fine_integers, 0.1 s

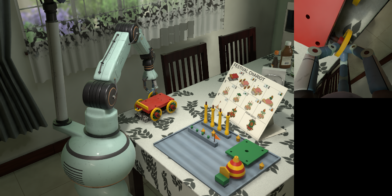R 557 136 84, -3 -11 -99, 28 95 -12, 7, tips 0 -16 147, 7 6 145, -7 7 145. Base. Camera -853 -871 961, 71 53 -47, 57 -82 -6
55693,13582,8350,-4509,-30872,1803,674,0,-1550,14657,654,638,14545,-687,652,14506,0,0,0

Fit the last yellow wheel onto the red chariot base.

55677,13577,8361,-4510,-30874,1811,650,0,-1654,14659,755,740,14546,-789,755,14506,0,0,0
